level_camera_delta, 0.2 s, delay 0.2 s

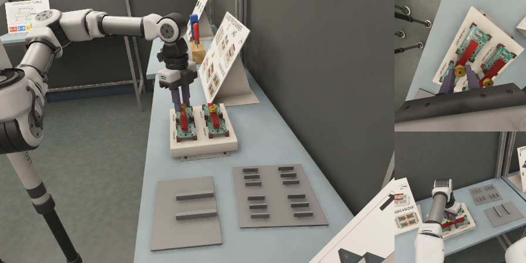R -75 369 770, 1 100 0, 66 -1 76, 26. Base. Camera 474, -4 52 86, 100 8 0

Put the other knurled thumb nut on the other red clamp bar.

R500510498501500500490 B500500500
